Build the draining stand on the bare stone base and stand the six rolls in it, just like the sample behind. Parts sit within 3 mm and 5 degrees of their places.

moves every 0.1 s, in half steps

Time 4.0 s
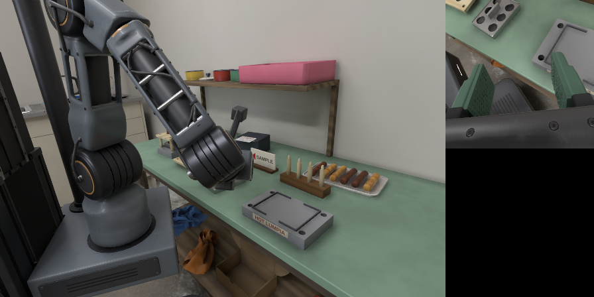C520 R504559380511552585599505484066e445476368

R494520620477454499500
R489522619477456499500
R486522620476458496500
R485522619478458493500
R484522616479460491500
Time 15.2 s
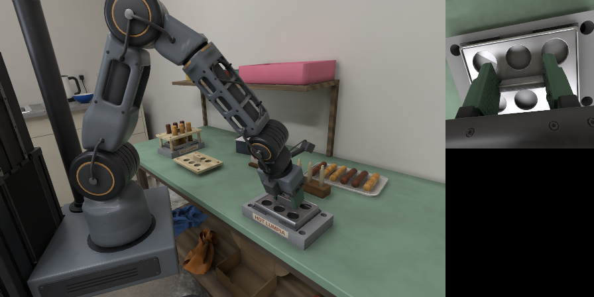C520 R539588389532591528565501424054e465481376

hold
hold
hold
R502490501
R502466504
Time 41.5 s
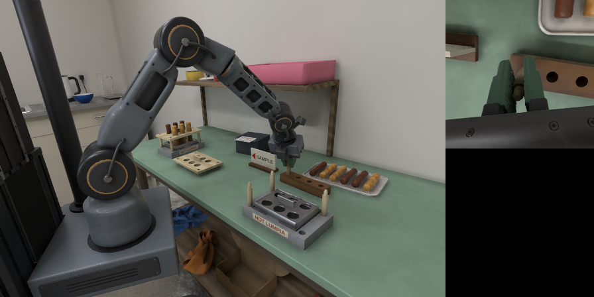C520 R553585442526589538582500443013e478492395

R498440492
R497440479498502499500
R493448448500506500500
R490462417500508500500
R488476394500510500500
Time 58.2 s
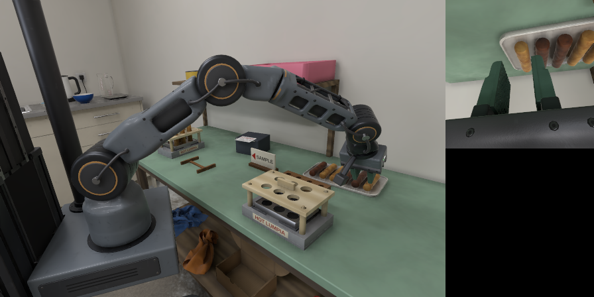C520 R596584406535586536428500570028e499511381

R525508524500498500500
R550520547
R556538553500498500500
R545542544500498500500
R527538525
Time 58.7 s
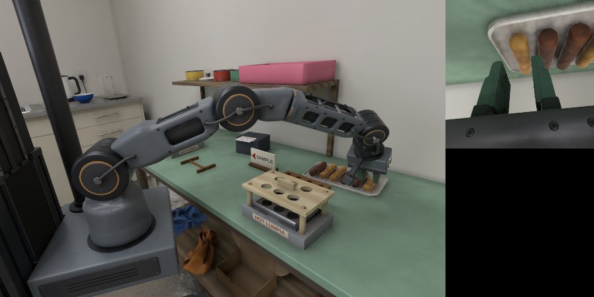C520 R606590416534587537427500568028e507528386

R511532509
R500524500501500498500
R501522498
R501512498
hold
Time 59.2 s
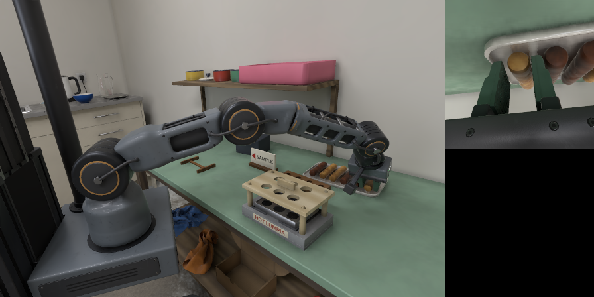C520 R607597417534586537427500568028e509534387

R500500500
hold
R500500500500500500497
hold
hold
R500500500500500500496
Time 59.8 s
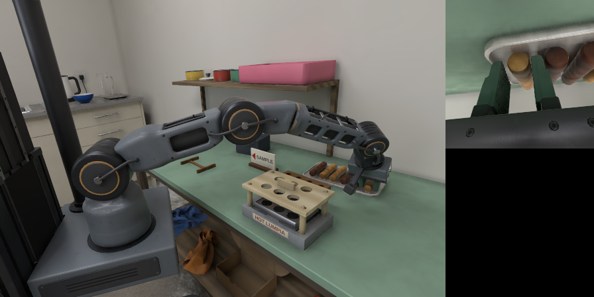C520 R608597417534586537427500568024e509534387

hold
R500500500500500500497
hold
hold
R500496500500500500497
R498478499499500502500
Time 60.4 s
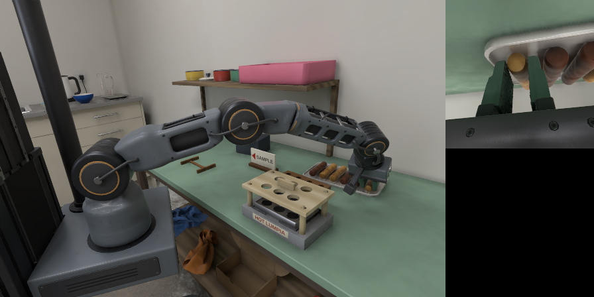C520 R608597417534586537427500568020e509534387

R491456496498498503500
R469436485488492511500
R448430471474488521497
R430432461465484528496
R418440454460482532508
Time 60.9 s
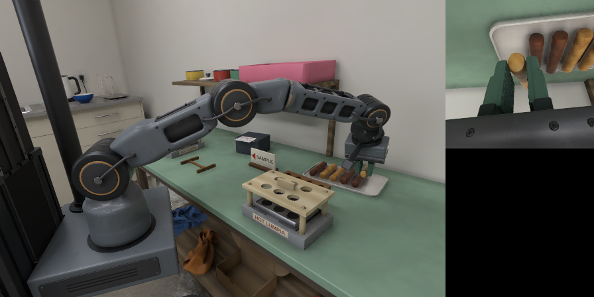C520 R597581412520595524421500562018e505522387

R414444449455480533500
R414448449452480533508
R414448449452480531500
R414448449451480528500
R415446447449480527500
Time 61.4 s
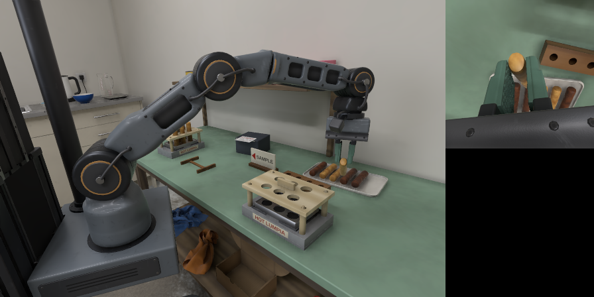C520 R574567398492598483412501547017e496508389

R417446448448478526500
R417448448449480524500
R417448448448480521500
R418452449446480517500
R419458452447480516500
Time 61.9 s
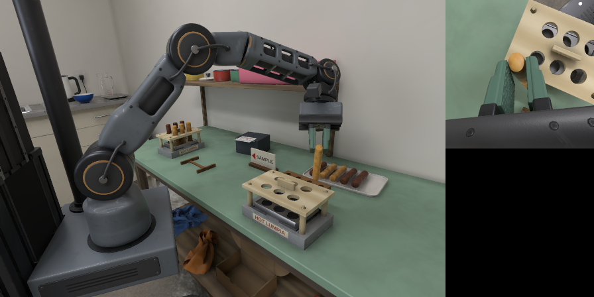C520 R552553384482576438404501529017e483494391

R426470456451482513500
R437486464457484510500
R458512477471490508500
R475532486485496505500
R489528495493498503500
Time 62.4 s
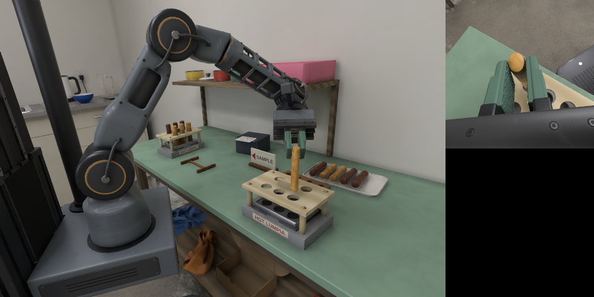C520 R538553376485551415402501518017e475489392

hold
hold
hold
R502516501504500498500
R502534504507500497500
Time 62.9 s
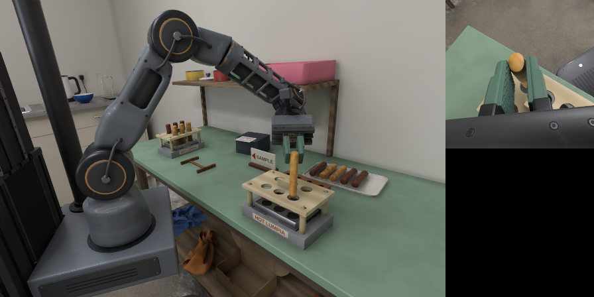C520 R538555376486551415402501517017e476489392

R502548504506500499500
R501554503
R499554502
R500546500
R500534500
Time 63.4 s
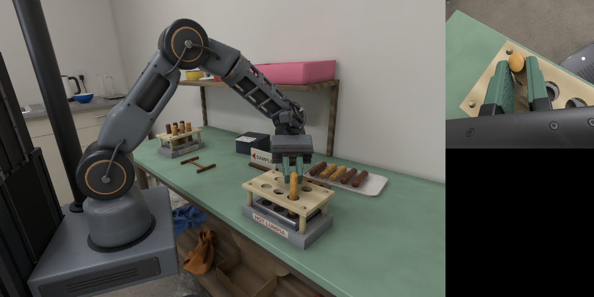C520 R538569377486553417402501517017e481493394

R500522500
R500510500
R500504500
hold
hold
R500500500500500500511
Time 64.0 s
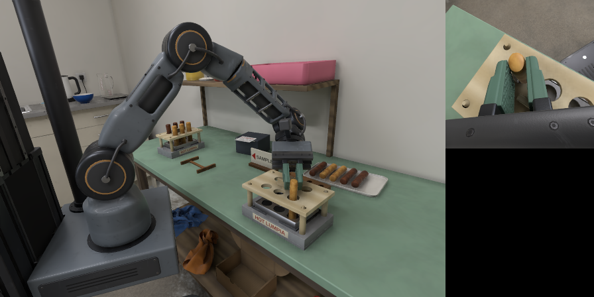C520 R538572377486553417402501517017e482494394

hold
hold
hold
R500494500
R500472500
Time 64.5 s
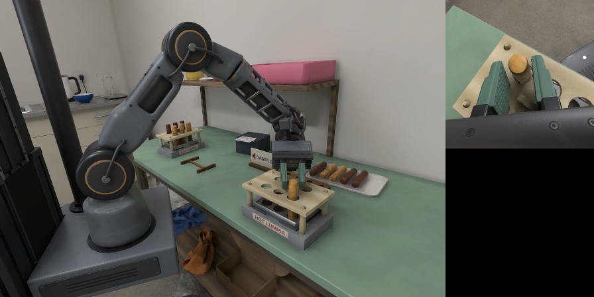C520 R538571377486553417402501517028e482494394

R502450501
R507438504506502499500
R515440510514506497500
R527464520525512495500
R541494529537516491500
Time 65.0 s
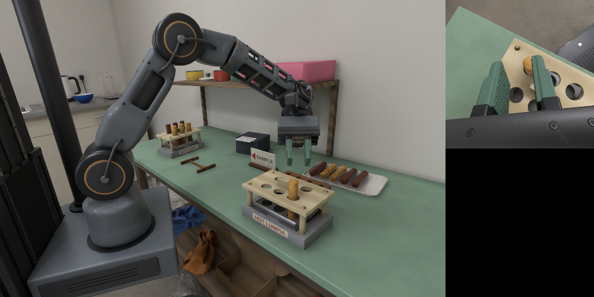C520 R543558380483565426403501523028e478491392

R553518537545518489500
R558530540550518485500
R560538544551520483500
R562538545551522481500
R562540545550522478500
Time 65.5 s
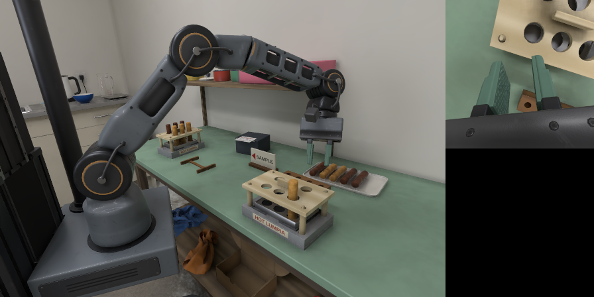C520 R558567392485593466409500541028e486496389

R563540543550520475500
R564538544548520474500
R564538544546522473500
R564538544546522470500
R567536544545522467500
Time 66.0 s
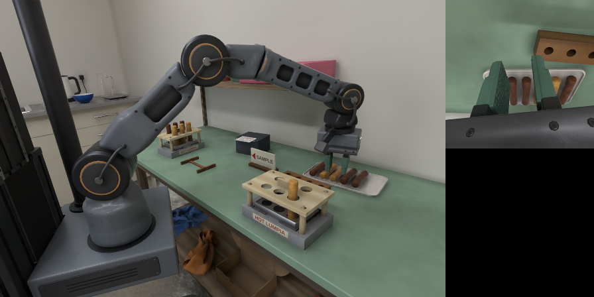C520 R576577403508599510419501558028e492502386

R565534543543520466500
R564532541541520467500
R553526532535518472500
R538522522524514478500
R521512511513508487500
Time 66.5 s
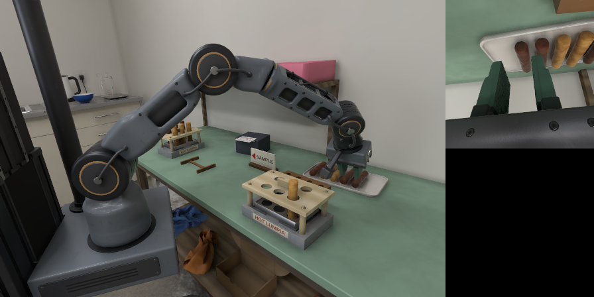C520 R590583412535587535428500570028e495506384

hold
R500502500501500498500
hold
hold
R517508518500498500500
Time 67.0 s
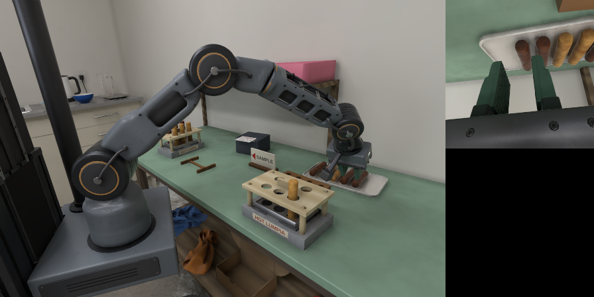C520 R590583413536586536429500570028e496506384

R536520536500496500500
R546534547500496500500
R544538546500496500500
R531538532
R518536516
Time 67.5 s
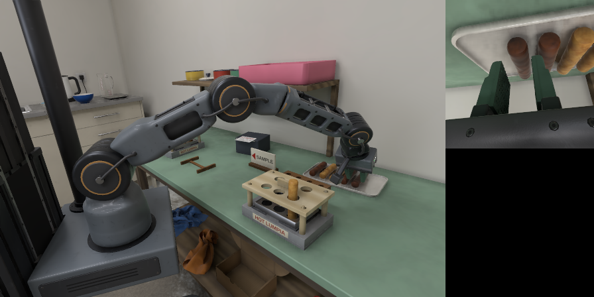C520 R600593423534586537426500568028e504522389

R507526504
R503520499
R501518498
R499518497
R500512500
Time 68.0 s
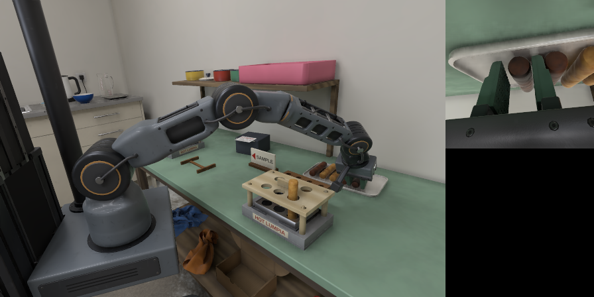C520 R601598423534586537426500568028e506526389

hold
hold
hold
R498498499500500500497
R500500500500500500496
R500500500
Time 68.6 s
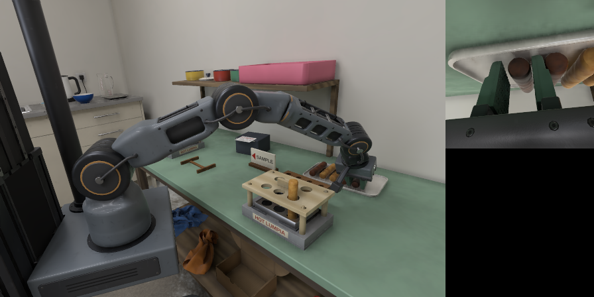C520 R601598423534586537426500568028e506526389

hold
R500498500500500500497
hold
hold
R500500500500500500497
hold
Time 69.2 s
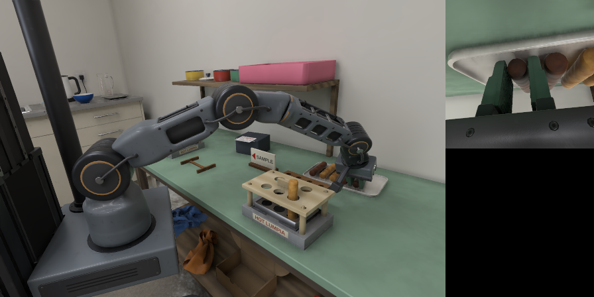C520 R601598423534586537426500568020e506526389

hold
R498488499
R497466498499498502497
R485444490490494508496
R466434478479488517508
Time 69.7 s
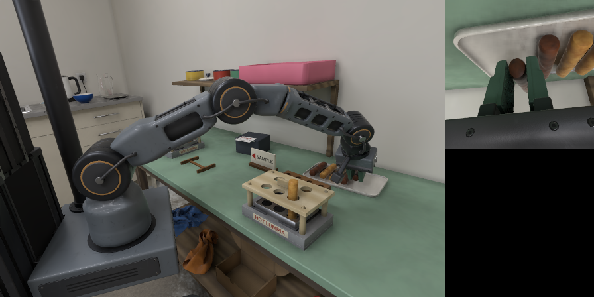C520 R599590421530589534424501565018e504522389

R450432467469480525500
R439438458462476530508
R434444455456476531500
R432448454453474529500
R432450454451474528508
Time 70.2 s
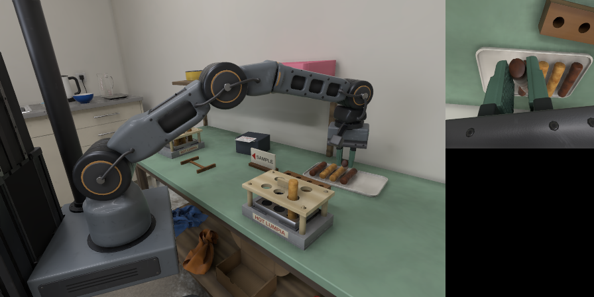C520 R582574410501600501412501547018e500514391

R433452452450474525500
R435452453450474522500
R435450453448476521500
R437450454448476518500
R438448452447474516500
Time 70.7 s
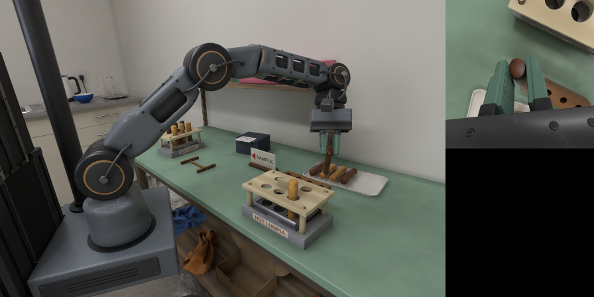C520 R565561397489588454403501526017e492505394

R440448454446474513500
R441450455446474510500
R445458457447476508500
R449466462452478504500
R460488469462482504500
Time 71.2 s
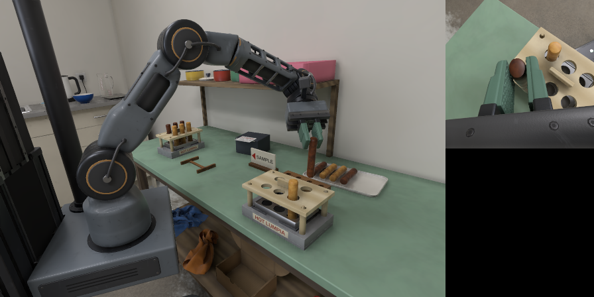C520 R550550386498557418400501504017e480493395

R474518481476488501500
R489528491487494501500
R497516498
hold
hold
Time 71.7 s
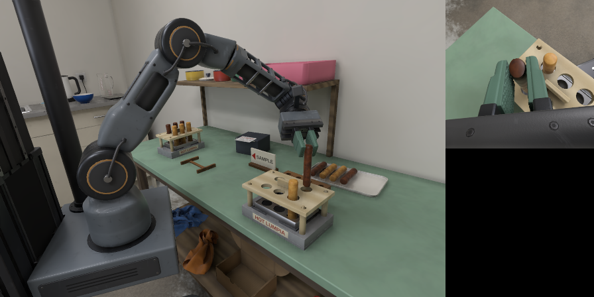C520 R548554384500550414400501500017e478492396

R498514499
R498530499
R500546500
R500554500
R500556500
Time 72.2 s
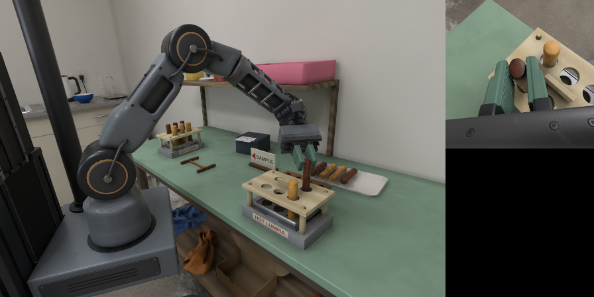C520 R548565384500550413400501500017e481495397

R500550500
R500536500
R500524500
R500512500
hold
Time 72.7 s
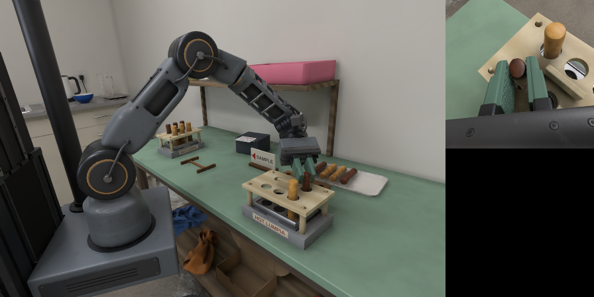C520 R548572384501550413400501500017e485498399

hold
R500502500501500498511
hold
R500502500502500501500
hold
hold
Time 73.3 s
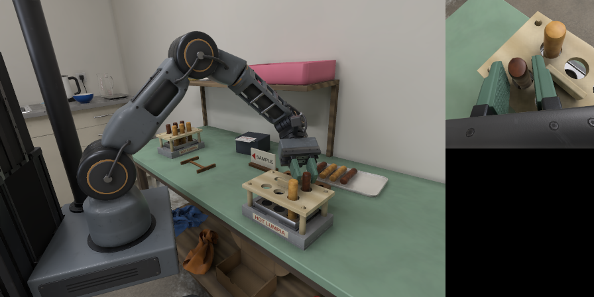C520 R548572384500551414400501500028e485498399

hold
R500482500
R500456500
R503438502503502499500
R509434508510504499500
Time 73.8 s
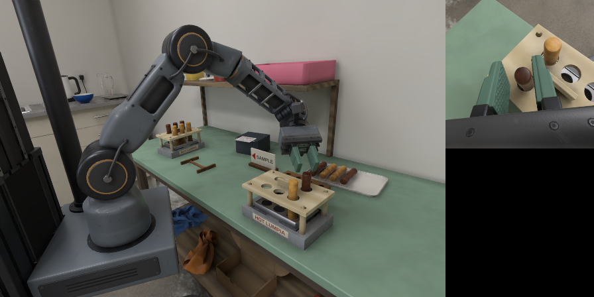C520 R548562384500552415400501501028e482495397

R515452517522510500500
R524484525536518500500
R531512532545524496500
R535528537550526492500
R538534541553526489500
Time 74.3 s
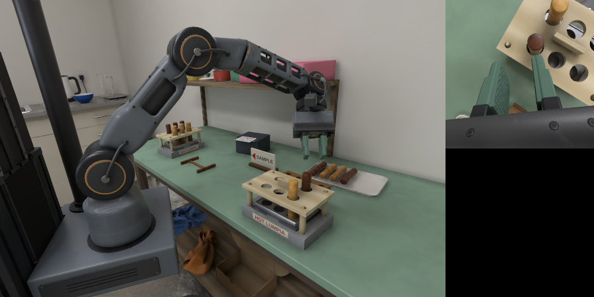C520 R556562393489580442402501520028e484497395

R540538541554526487500
R542540542552526486500
R542540542551526483500
R544538543552528479500
R544536543550528475500
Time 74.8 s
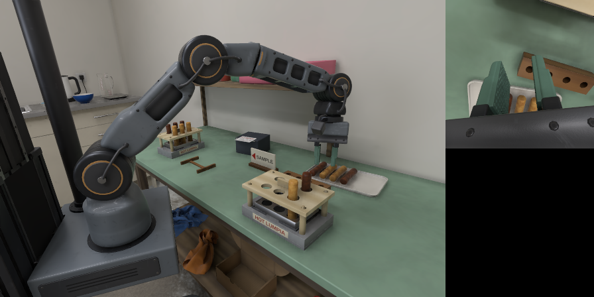C520 R567572404495599488410500544028e490501390

R544536543548526474500
R545536541546526473500
R546536539546528470500
R546534539545528467500
R542530534540524468500
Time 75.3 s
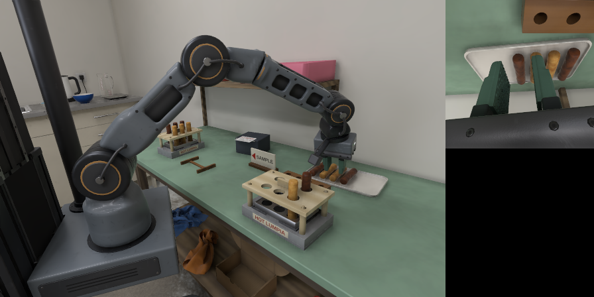C520 R580581415523593528423500564028e492502387

R533524526529520474500
R521516516518512483500
R507508507508506491500
hold
hold
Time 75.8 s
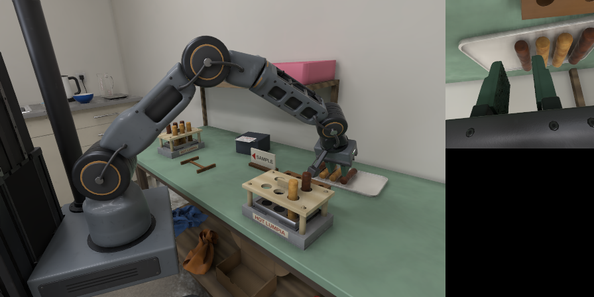C520 R584584418536586536429500570028e492502387

R525512524500498500500
R549524546
R554540552500498500500
R544544543500498500500
R527542525500498500500
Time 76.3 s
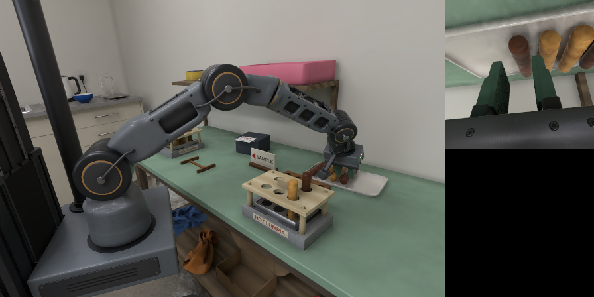C520 R595592429535586537427500569028e500515392

R509534508
R500524500
R501522498
R501514498
R500504500
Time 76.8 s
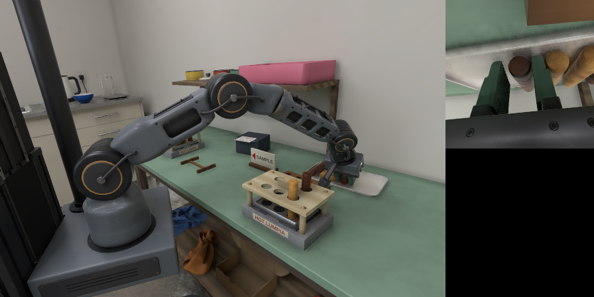C520 R595598429535586537427500569028e503520392

hold
hold
R500500500500500500497
R500500500500500500496
hold
hold
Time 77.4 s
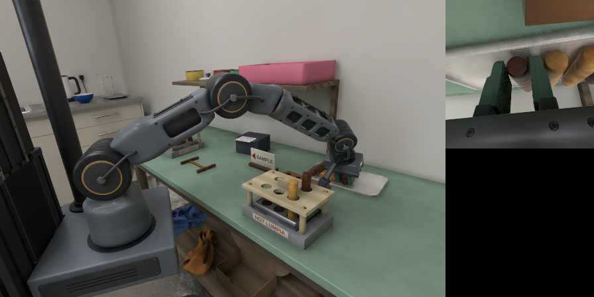C520 R595598429535586537427500569024e503520392

R500500500500500500497
hold
R500496500
R498476499499498502497
R493454496495496504500
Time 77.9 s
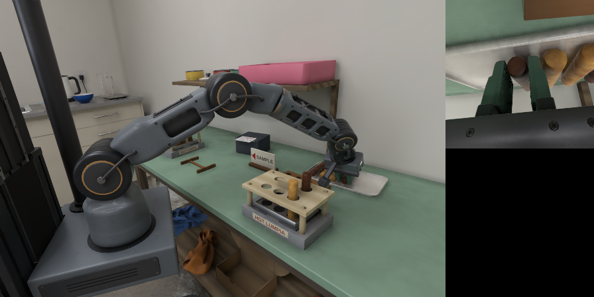C520 R595596429534587537427500568021e502519392

R475436484485490512500
R455430473476484522497
R442434465465480528500
R434444459459476530500
R433450456454474530500
